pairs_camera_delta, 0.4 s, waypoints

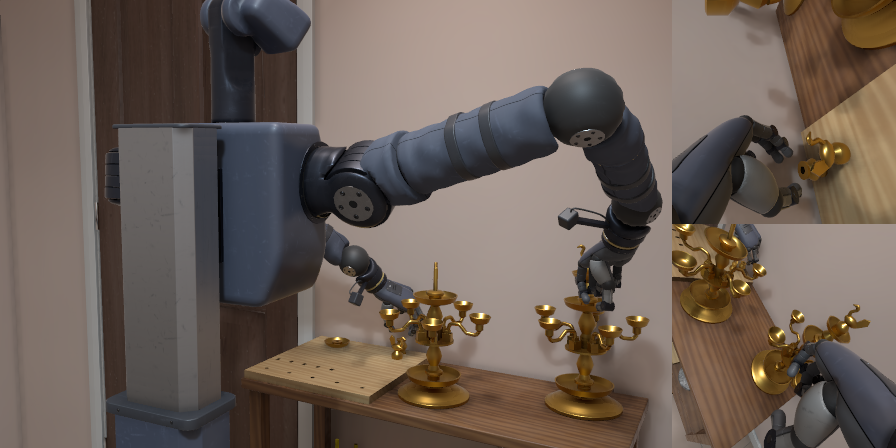R 448 148 1206, 0 99 12, -5 -12 99, 27, tips 16 18 107, 17 76 108, 6 43 74, -10 40 66, -22 39 60. L 160 254 1691, 10 80 59, -98 -3 20, 32, tips 15 -23 124, 24 -70 125, 6 -71 125, -10 -40 67, -21 -39 59. Base. Camera 529, 0 -99 -12

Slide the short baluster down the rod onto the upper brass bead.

R: position x=+0 y=+0 z=+0 thumb thumb_x=+0 thumb_y=+0 thumb_z=+0 index index_x=+0 index_y=+0 index_z=+0 middle middle_x=+0 middle_y=+0 middle_z=+0 ring ring_x=+0 ring_y=+0 ring_z=-1 little little_x=+0 little_y=+0 little_z=+0 | L: position x=+0 y=+29 z=+4 rotation rx=-0.3 ry=+0.5 rz=-0.3 grip=+1 thumb thumb_x=+0 thumb_y=+0 thumb_z=+0 index index_x=+0 index_y=+0 index_z=+0 middle middle_x=+0 middle_y=+0 middle_z=-1 ring ring_x=+0 ring_y=+1 ring_z=+0 little little_x=-1 little_y=+0 little_z=+0 | base forward=+0 left=+0 turn_left=+0.0
